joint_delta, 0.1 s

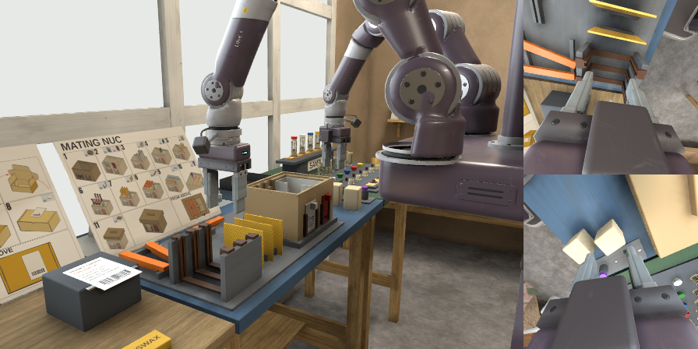R joints 19 34 26 85 1 35 -94, 465 -324 129, 0 1 -100, 96 -27 -1, 50. L joints 15 23 25 107 1 25 -101, 402 277 151, 1 -1 -100, -100 -8 -1, 56. Torso joints 757. Base. Camera -121 855 379, 58 -78 -21, -80 -60 -1

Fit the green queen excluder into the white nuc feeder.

R542544483450495520378500 L500500500500499500501500 B500500500
